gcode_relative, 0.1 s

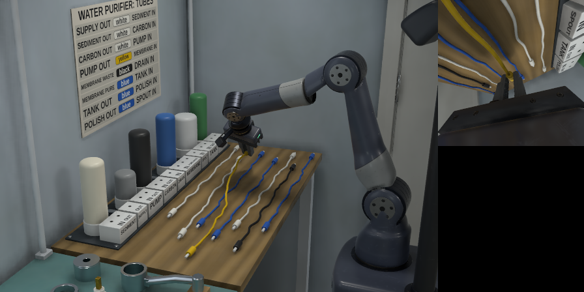R 512 -164 880, 3 -58 -81, 97 -16 15, 13. Base. Camera -53 1498 1526, 35 -87 -34, -93 -37 0

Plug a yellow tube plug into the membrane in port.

G91 G1 X10.7 Y12.3 Z6.9 A4.5 B-4.2 C-4.3 S0.0
